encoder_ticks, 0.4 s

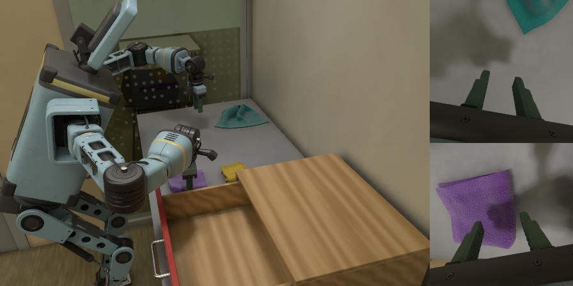R joints 110 80 -86 132 92 -75 -120, 375 -303 63, 2 24 -97, -16 -96 -24, 56. L joints 128 33 -99 87 -83 85 59, 573 182 104, 0 0 -100, 10 -100 0, 36. Torso joints 350. Base. Camera 141 -1302 793, 28 82 -50, 94 -35 -5
3304,2964,1068,3549,3099,1200,677,56,3507,2427,922,3040,1098,3020,2718,36,350,0,0,2048

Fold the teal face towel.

3371,2749,1063,3552,3075,1117,1165,56,3492,2393,932,2990,1091,3024,2502,36,349,0,0,2048
